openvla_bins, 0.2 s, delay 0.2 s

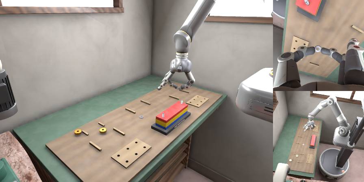R 238 -16 1044, 0 91 41, -94 -14 31, 16, tips 0 -22 158, 30 105 172, 0 17 160, -30 100 174. Base. Camera 516, 0 -92 -40

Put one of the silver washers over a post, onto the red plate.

126 140 100 128 128 128 2 128 128 128 128 128 128 128 128 128 128 128 128 128 128 128
